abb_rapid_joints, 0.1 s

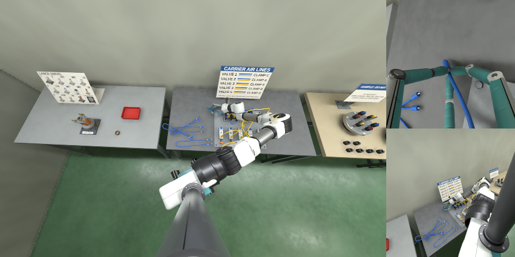R joints 20 86 -71 91 4 19 -122, 497 -477 32, 59 41 -69, -57 -39 -72, 7, tips 0 -12 199, 7 3 200, -9 3 199. Torso joints 500. Base. Head -28 69. Camera 23 -39 1139, 32 -16 -93, -46 -89 -1
MoveAbsJ [19.9,85.7,-71.3,91.2,4.3,18.6,-121.8], vmax, fine, tool0;
g_MoveTo 6.8;
Set_thumb [0.0,-12.0,198.8];
Set_index [6.6,3.3,199.9];
Set_middle [-9.4,3.1,198.9];
Set_torso [499.7];
Set_base [0.0,0.0,0.0];
Set_head [-27.6,68.8];

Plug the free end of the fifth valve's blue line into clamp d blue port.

g_MoveTo 12.2;
Set_thumb [0.0,-18.0,199.8];
Set_index [4.6,-4.7,197.9];
Set_middle [-12.4,9.1,199.9];
Set_base [0.0,0.1,0.0];
